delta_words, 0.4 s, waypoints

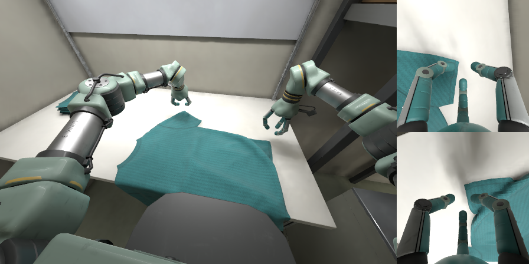R 347 411 444, 0 100 0, -83 0 -56, 36, tips 0 -26 147, 22 13 146, -22 13 146. L -95 412 675, 0 87 50, 2 -50 87, 36, tips 0 26 146, 23 -13 147, -23 -12 146. Base. Camera 503, 0 70 72, 100 0 0

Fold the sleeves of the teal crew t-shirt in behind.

R right 2 down 2 away 2 open 1t500500500i500500500m500500500 L right 2 down 2 away 2 tipaway 0 open 1t500500500i500500500m500500500 B500500500
